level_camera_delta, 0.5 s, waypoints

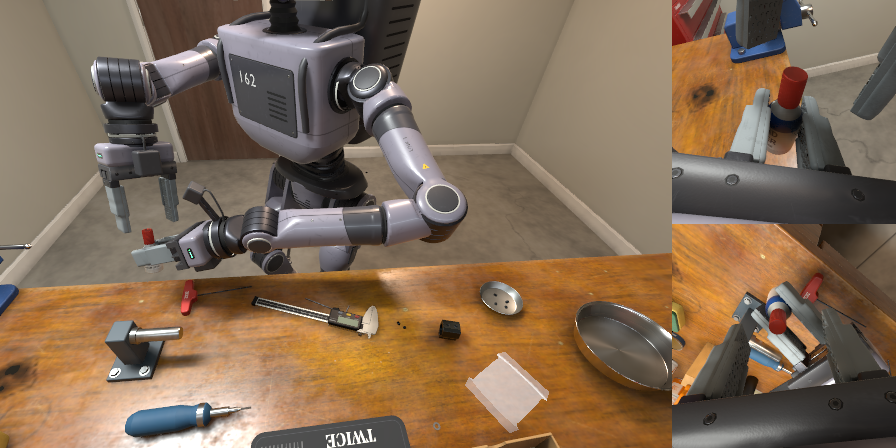R -306 339 406, -1 94 -35, 63 28 72, 64. L -315 395 382, -96 26 -1, 9 34 94, 26. Camera 497, 1 65 76, 100 -2 0

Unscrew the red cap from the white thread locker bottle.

R499519487499500499466 L500500500500500500474
